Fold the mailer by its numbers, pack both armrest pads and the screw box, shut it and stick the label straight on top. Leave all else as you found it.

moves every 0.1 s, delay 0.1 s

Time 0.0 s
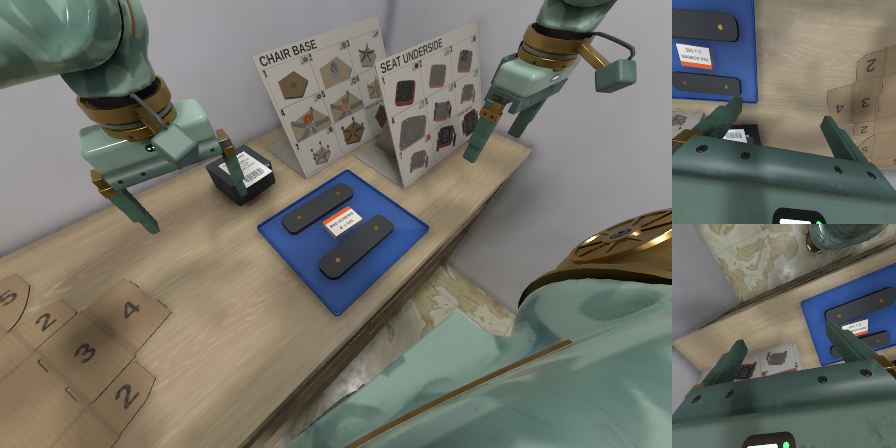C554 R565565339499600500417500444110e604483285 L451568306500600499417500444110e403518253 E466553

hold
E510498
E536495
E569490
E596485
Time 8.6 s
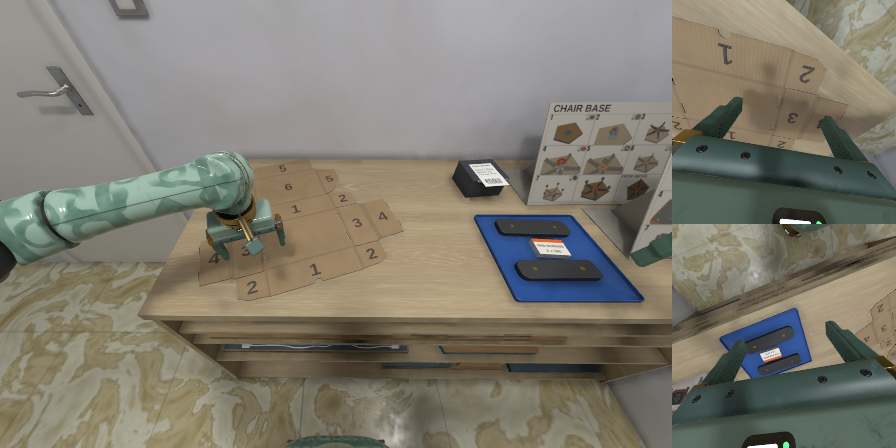C548 R621579300484598510402483510110e633510224 L454614332496599513405500468110e393557289 E500548

R495539525502504509500e512553519
R488542528501503509500e508556525
R480544532500501508500
R471542536499499506500
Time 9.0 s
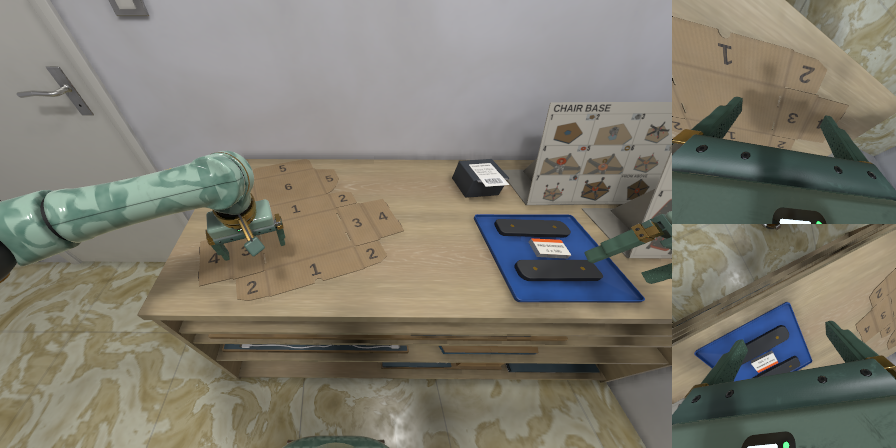C548 R620595311471595514406469516110e638533231 L454614332496599513405500468110e393557289 E500548

R462543538498498505500e489551544
R453538540498496504500e482545548
R445533542499494503500e476538551
R440528541499493501500e470532553
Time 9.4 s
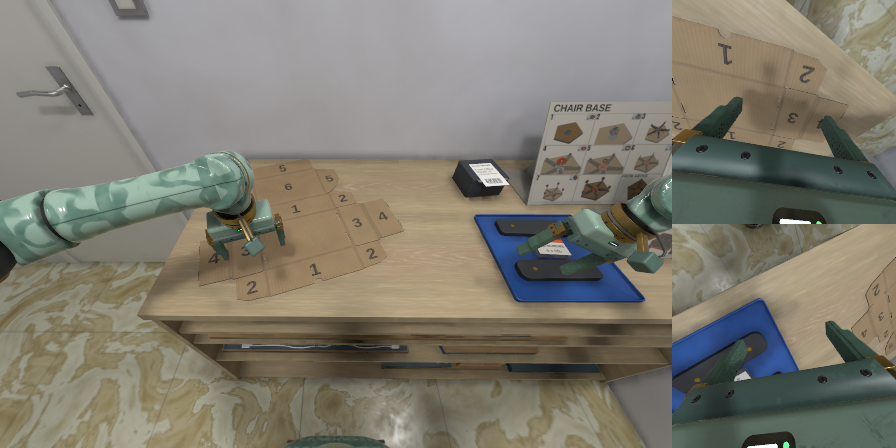C548 R604613327463592510409462513110e633555250 L454614332496599513405500468110e393557289 E500548

R435521540499492498500e464526554
R433514538500491496500e459518553
R432508535501490495500e455510550
R432502532502489493500e452504547
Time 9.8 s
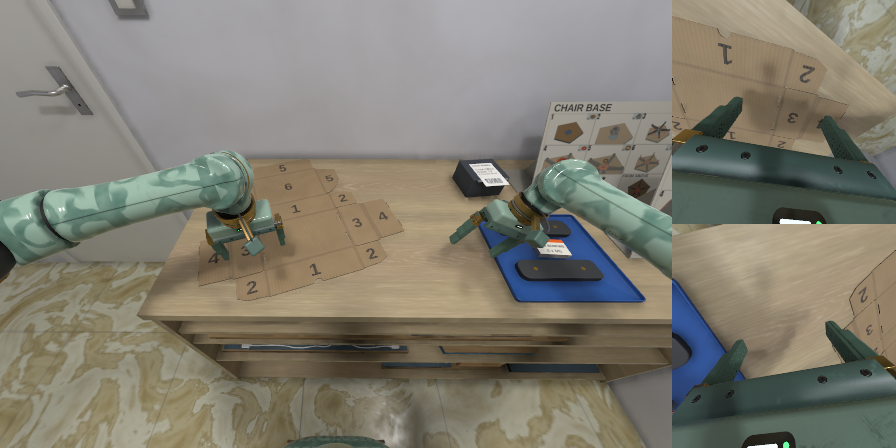C548 R577622344463593503407463503110e618566273 L454613332496599513405500468110e393556289 E500548

R435497529503489491500e452499542
R440493525504490491500e453494537
R444490522505491491500e454491531
R450487518506492490500e457489525
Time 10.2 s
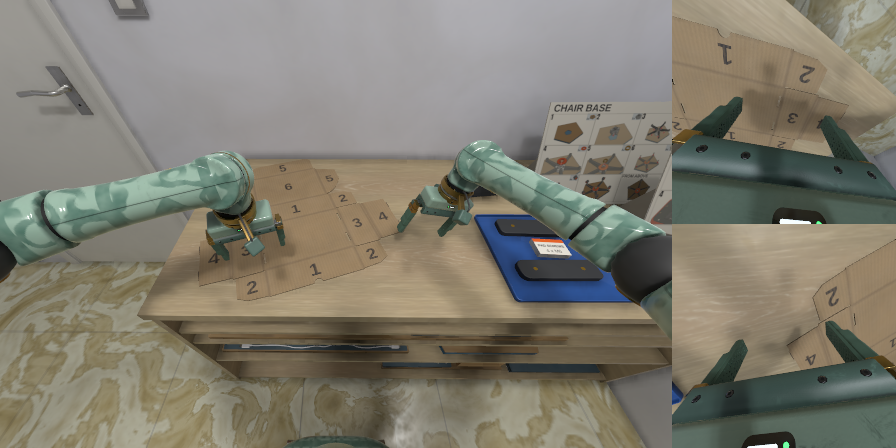C548 R550622357474597501404474487110e597566291 L454614332496599513405500468110e393557288 E500548

R456486515506492490500e461488520
R462486513506493491500e464488516
R468487510506494492500e469489512
R475488507505495494500e475490508
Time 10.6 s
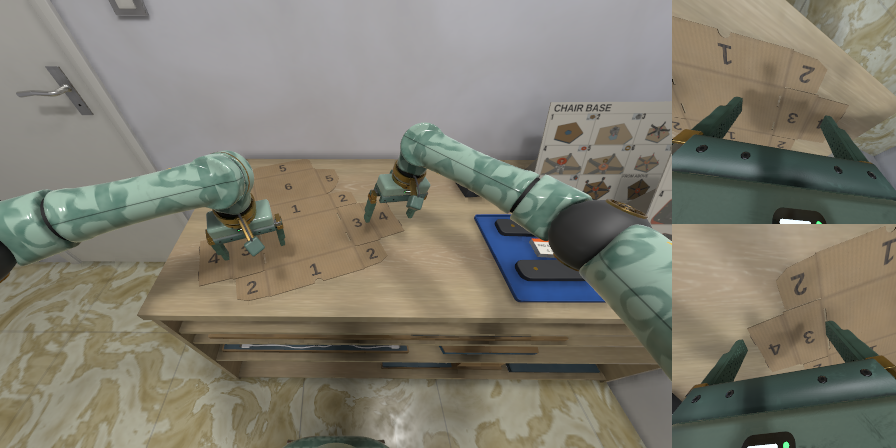C548 R530617363488599507404490474110e579561301 L454614332496599513405500468110e393557289 E500548

R480490505504496495500e481492506
R487493504503498497500e487495504
R493497502502499498500
hold
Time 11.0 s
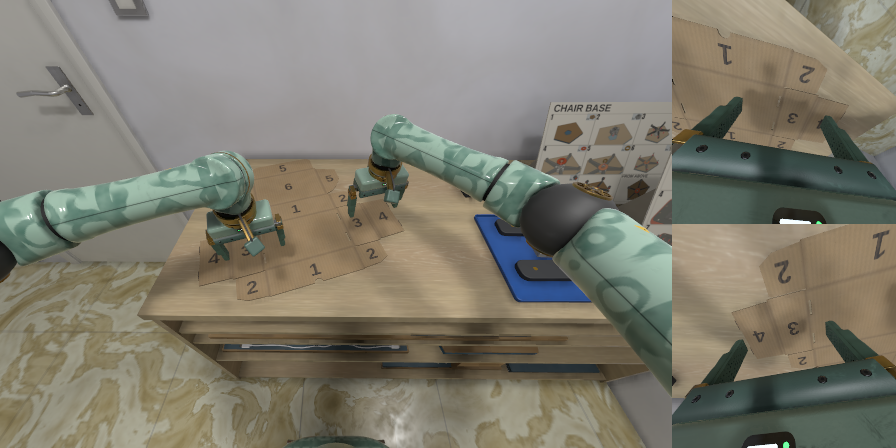C548 R521613366495599512405499469110e571557303 L454614332496599513405500468110e393557289 E500548

R499499499
hold
hold
R492519496500500500460 L485518503500500500460
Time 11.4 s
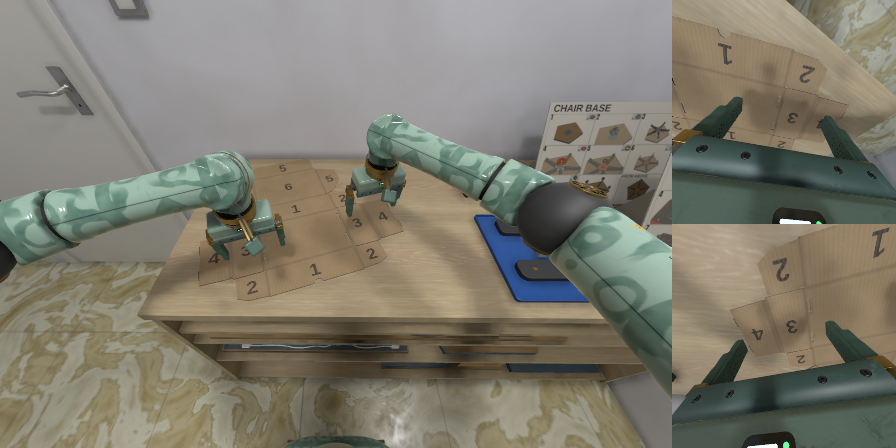C548 R521612366496599513405500468110e570557304 L454614332496599513405500468110e393557289 E500548

R485538493500500500460 L472537506500500500460
R486545494500500500460 L476545504500500500460
R494537497500500500460 L488539502500500500460
R500521498500499500460 L498523500501501501460
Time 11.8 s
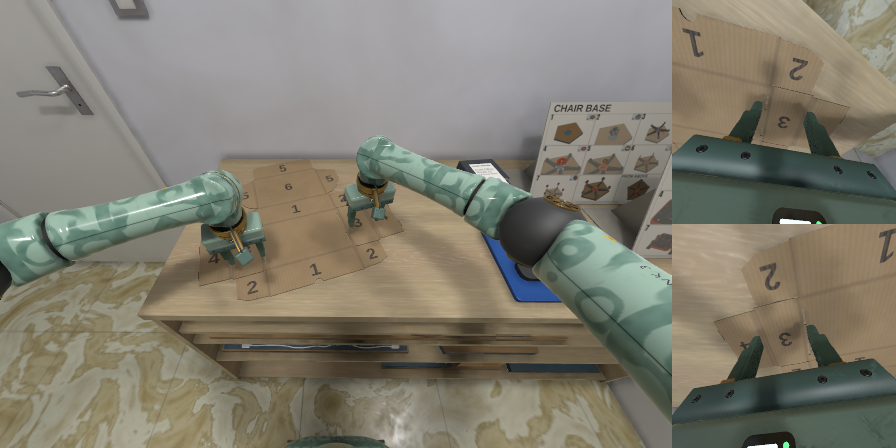C548 R516625365496599513405500468062e565563302 L446626333496599513405500468059e391563284 E500548

R501507499500499501467 L500508499501501500470
L500500499500500500500
hold
hold
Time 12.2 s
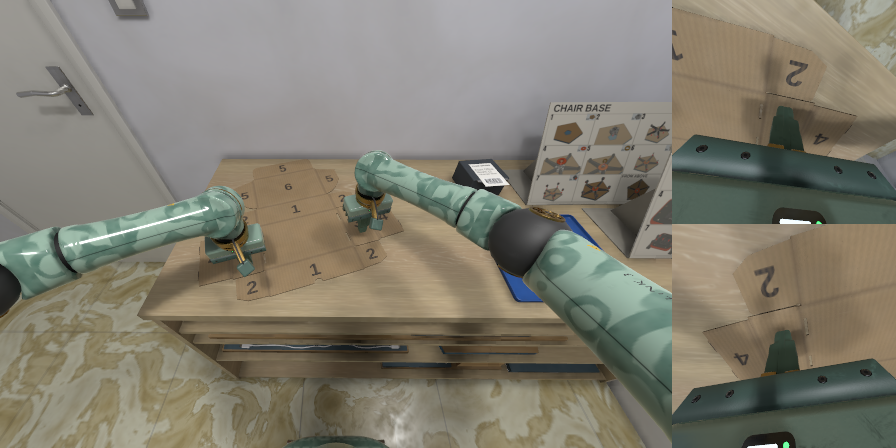C548 R516631365495599513405499468000e563566301 L445632333495599513405500468000e391566283 E500548

hold
hold
R499499499
R499498499 L500499499
hold
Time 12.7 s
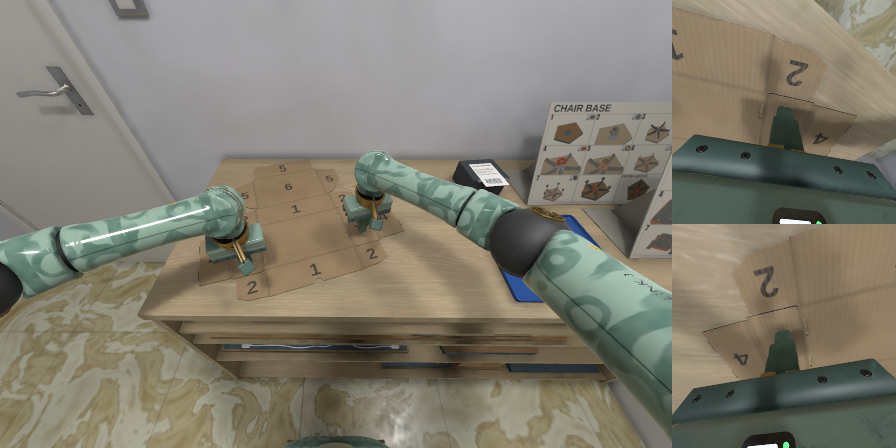C548 R516631364495599513405499468000e563566301 L445632333495599513405500468000e391566283 E500548

hold
hold
R499510505 L501512500
R498520509 L501523500
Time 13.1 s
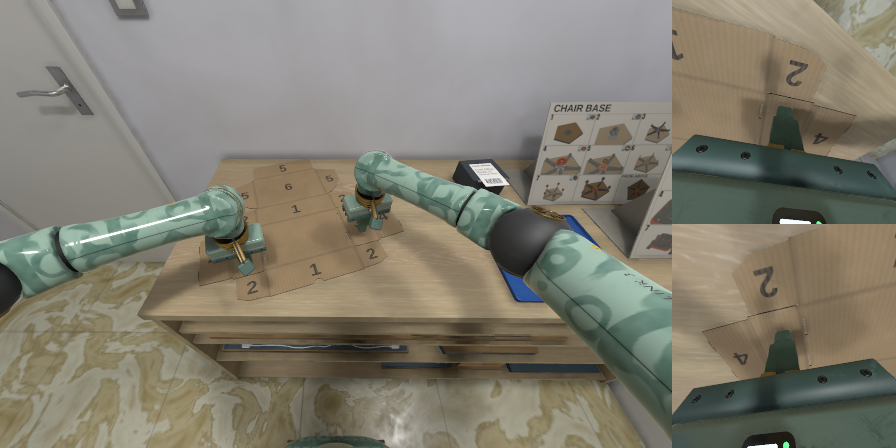C548 R516631365495599513405499468000e563566301 L445632333495599513405500468000e391566283 E500548

R497521506 L500524500
R499515502501500499500 L500516499
R500508499 L500508499
R501502498
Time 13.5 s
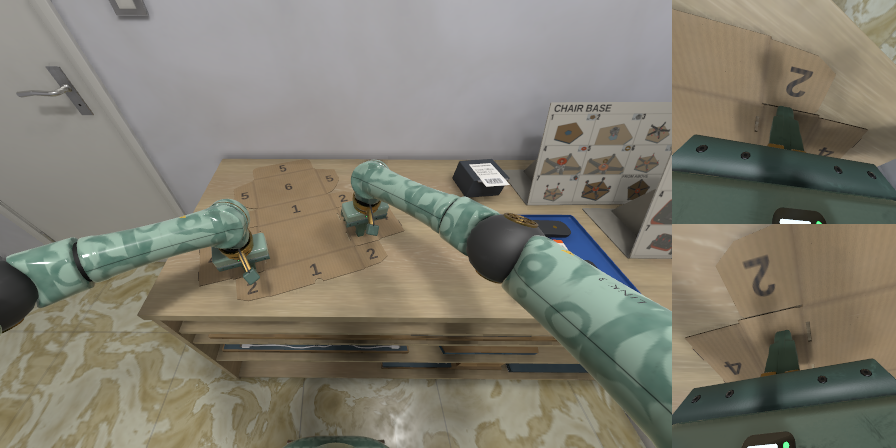C548 R515638367496599513405500468000e556568301 L445641334495599513405500468000e393570283 E500548

R503502494500502500500 L501504497500501500500
R506502486500503500500 L502504494500502500500
R510502476500505500500 L504504490500504500500
R512502469499506500500e539505494 L505504488499506500500
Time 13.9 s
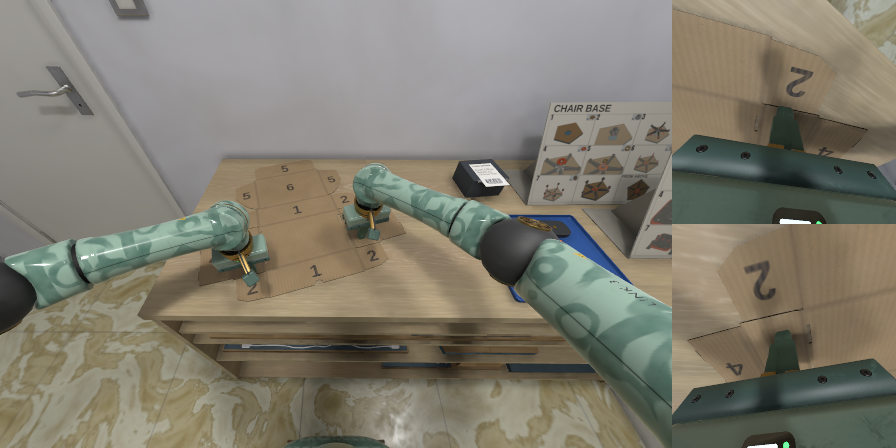C548 R517638363496599514404500470000e561570300 L445640333495599514405500470000e392570282 E500548

R513502466499506500500 L505504487499507500500
R513502466499506500500 L505504487499507500500
R513502466499507500500 L505504487499507500500
R513502466499507500500 L505504488499506500500
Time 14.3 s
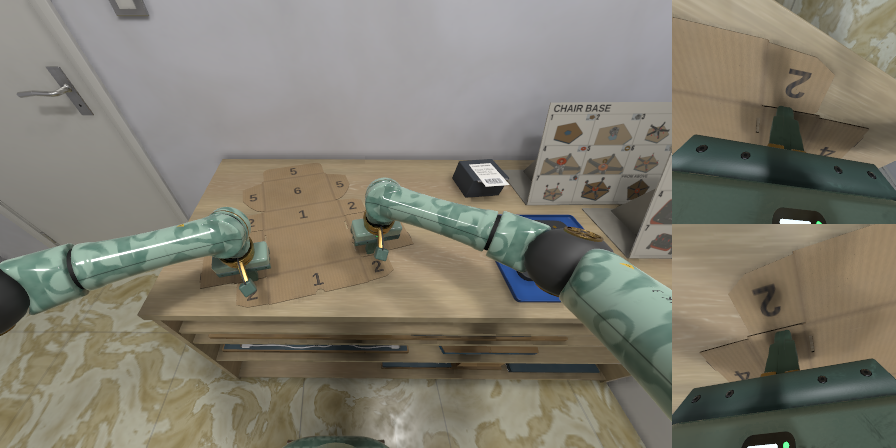C548 R522638350497599515402500479000e577571297 L447640329497599514402500480000e391571281 E500548

R512501465499506500500 L506504488499506500500
R512501465498506499500 L506504488499506499500
R511501466498506499500 L507504487499507499500
R511501467499507500500 L507504488499507500500
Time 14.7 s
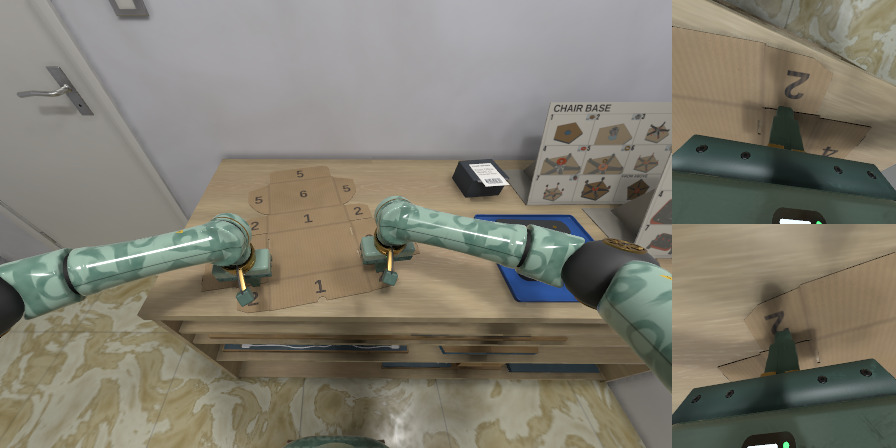C548 R527639336498599514401500489000e589572293 L450640325499599515401500488000e390571280 E500548

R510501467499507500500 L508504488499507500500
R510501468499506500500 L508504489499506500500
R508501473499505499500 L507504490499505500500
R506500481500504499500 L506504492499504500500
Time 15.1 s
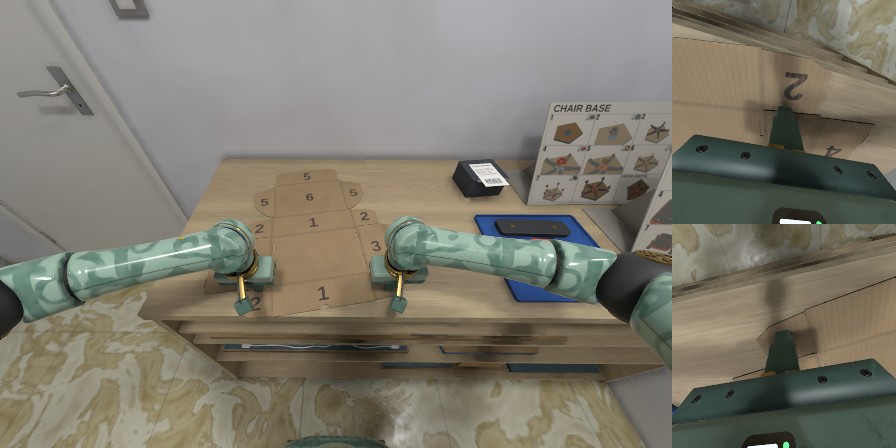C548 R531639322499599514400500498000e597573288 L452640321499599515400500498000e390571280 E500548

R503499489 L504502495
R500495497499500501500 L503499495
R494485504499500502500 L503488492501500499500
R487478509499500505500 L505478486504500500500
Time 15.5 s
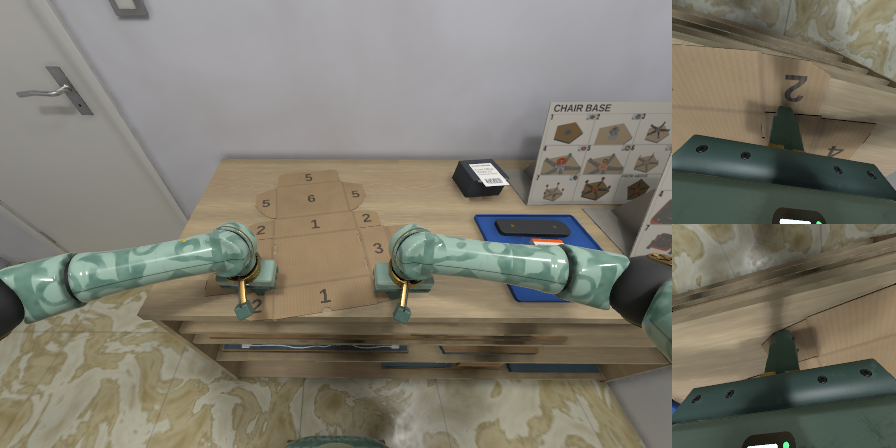C548 R532637319499599514400499501000e599572287 L454640319500599514400500500000e391572280 E500548

R473483518498499511500 L511483472508500500500
R460493527496499516500 L517493458512500500500
R454498531496499519500 L520498452514500500500
R451498533496499520500 L519498454513500500500
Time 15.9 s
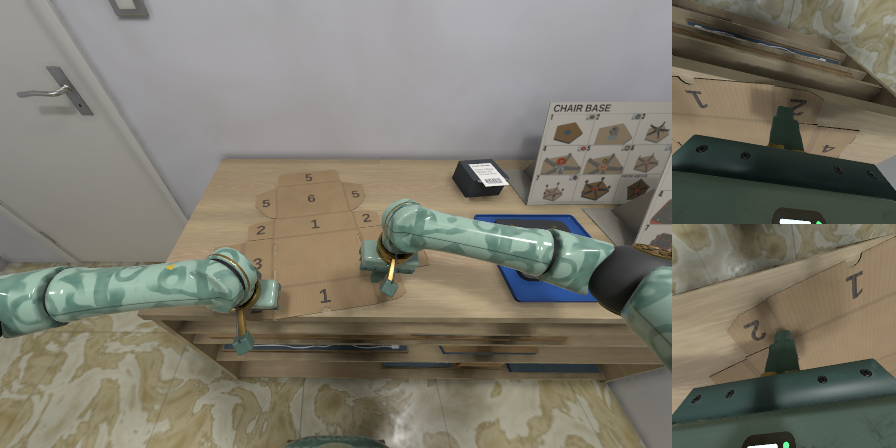C548 R519632328482598509402482500000e595571290 L459634306500596528400500500000e388572278 E500548

R452498532496499520500 L512498471508500500500
R453498532497499520500
R452498532497499520500
R456498530497499518500 L500501500
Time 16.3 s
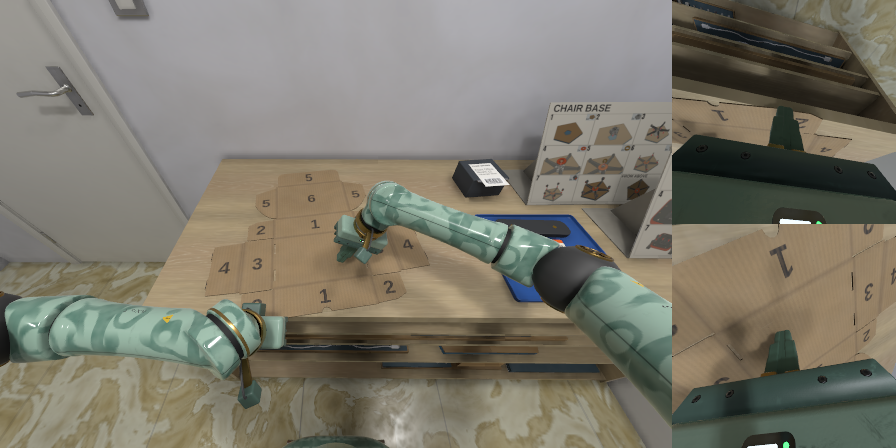C548 R498630341455589502411455500000e581576293 L463633296500593538400500500000e391578276 E500548

R472499518499499512500
hold
R499500501
hold
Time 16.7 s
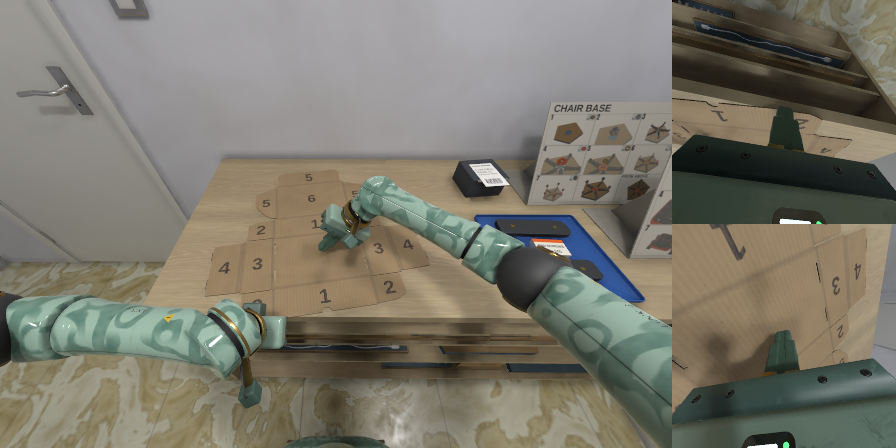C548 R489630348443582500418443500000e569579295 L463633296500593537400500500000e392578276 E500548

hold
hold
hold
R501500500
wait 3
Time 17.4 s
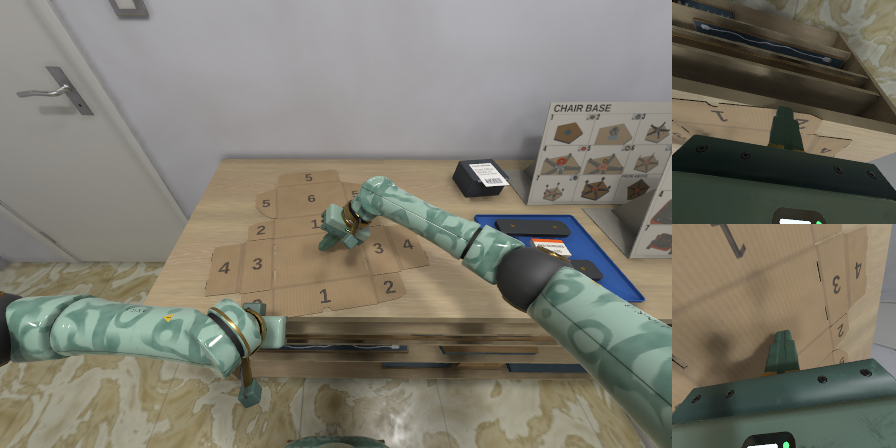C548 R489630348443582500418443500000e569579295 L463634296500593537400500500000e392578276 E500548

R522500492503498490500 L491500517495496499500
R545501484506496480500 L482500535489492499500
R554502482507496477500 L480498543486491499500
R554502482506495476500 L481499540487491498500
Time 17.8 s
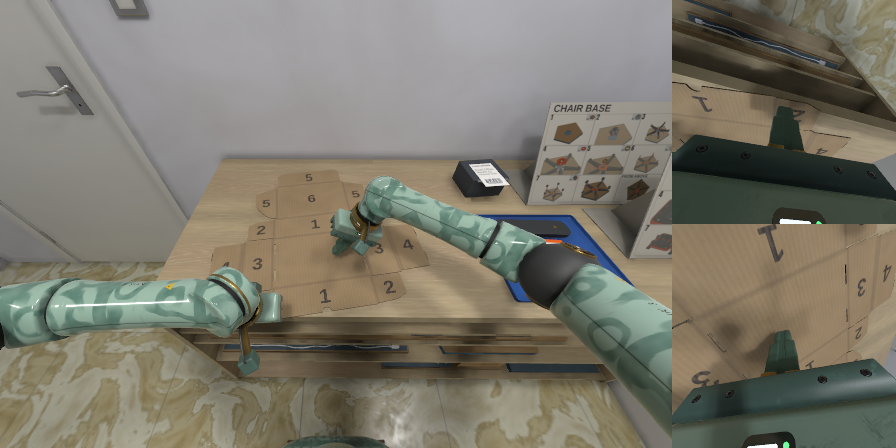C548 R501631344458591504409459494000e576577295 L459634305498596527400500493000e389574277 E500548

R555501481506495475500 L485507531490493498500
R552501482506495476500 L491515519494496499500
R542509485505496482500 L496513508497498500500
R527517490503498488500 L499505502
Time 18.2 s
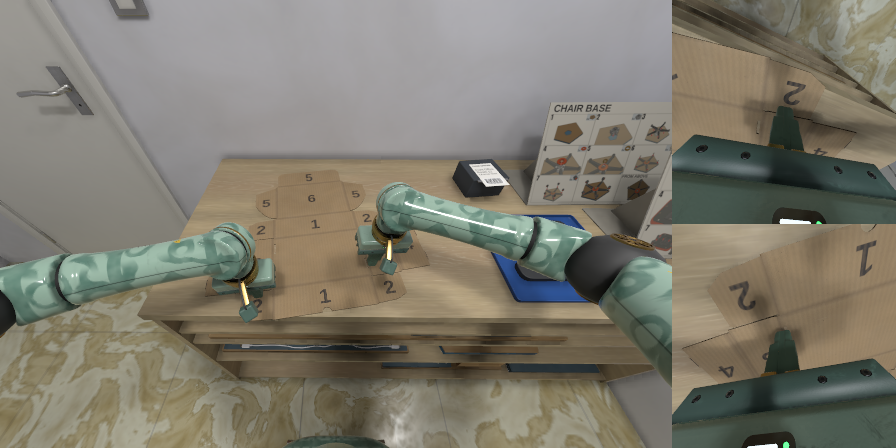C548 R522632337490599512401492485000e589570293 L453638317498599514401500484000e390571279 E500548

R513519494501499493500 L500506500
R504515498 L500510500
R501508499 L500508499
R500503498 L500503499
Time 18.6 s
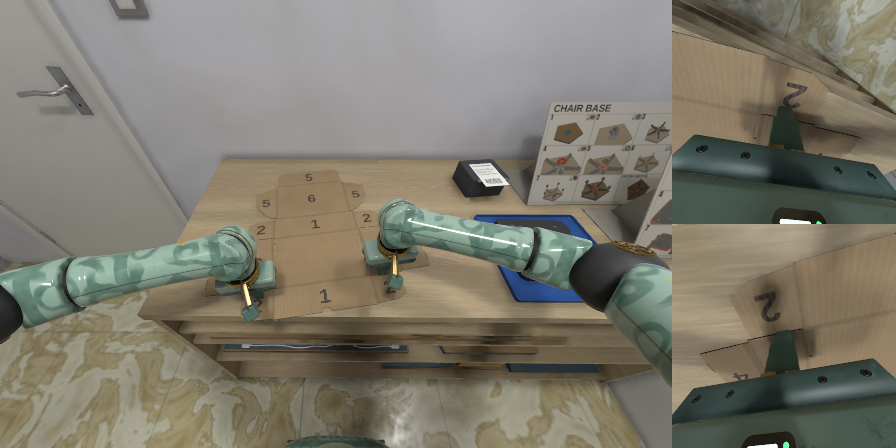C548 R528639335498599514401500484000e591572292 L453640317498599514401500484000e390573279 E500548

R499503494500502500500 L498503499500502500500
R498502487500503500500 L495503499500504500500
R495503478499505500500 L492503499500505501500
R494502473499507500500 L489503499500506501500
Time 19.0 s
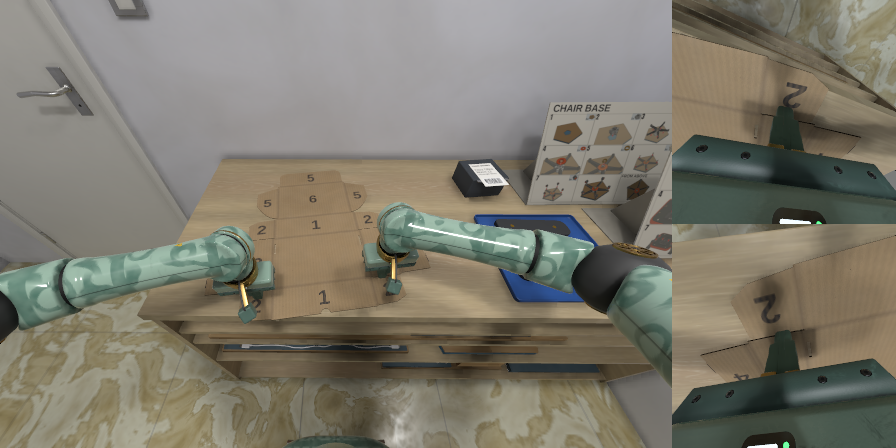C548 R527639332498599515401500487000e591573291 L452640317499599514401501488000e389572278 E500548

R493502470499507500500 L488503499500507500500
R493502471499507500500e502501499 L489504499500508500500
R494502476499506500500 L490504500500506501500
R495502483499504500500 L492503500500504501500
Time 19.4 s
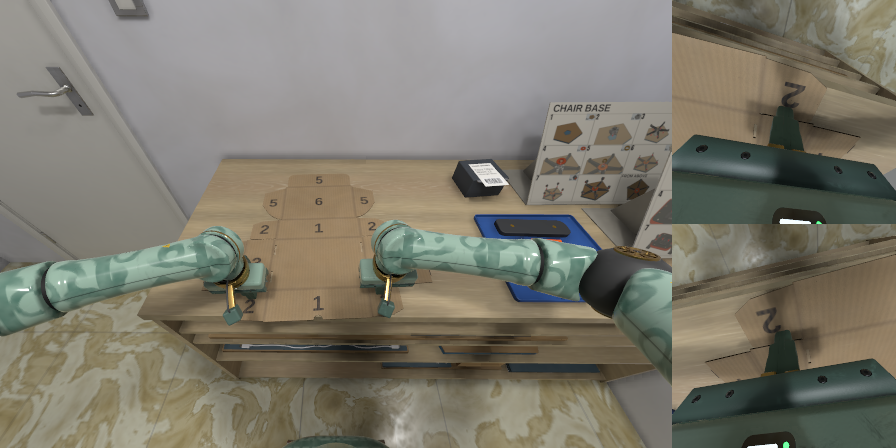C548 R524639321500599514400500498000e592573291 L449640317501599514400501498000e386571276 E500548

R497500490499502500500 L494502500500502501500
R497497496 L497498499
R491486506499500504500 L501488495502500501500
R481478515498500509500 L506478488504500501500
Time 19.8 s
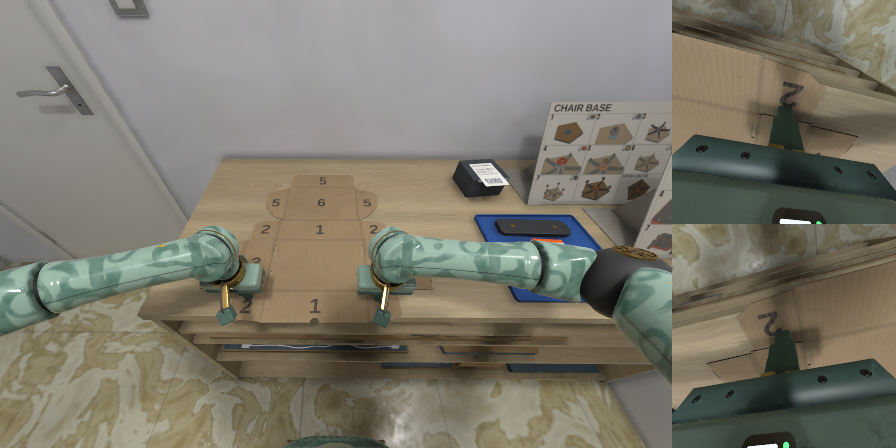C548 R523638317500599514400500500000e592573290 L447639317501599514400501500000e385571275 E500548

R466483526496499515500 L514482474508500500500
R453492537495499521500 L522493462512500500500
R447497542495499524500 L525499456514500500500
R447498542496499525500 L525498458513500500500
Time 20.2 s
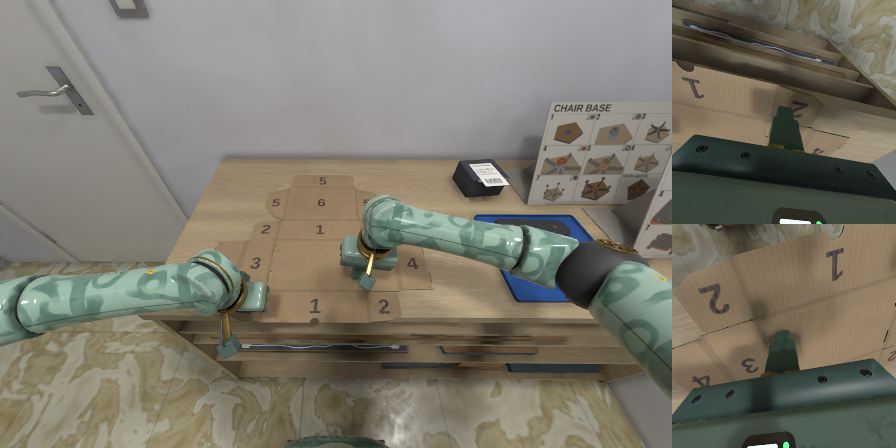C548 R507632330475597507403475500000e587573293 L454634305500596528400500500000e384571273 E500548

R447497542496498525500 L516498473509500500500
R450497539496499524500 L506499491
R468498524498500515500
R488500508500500506500
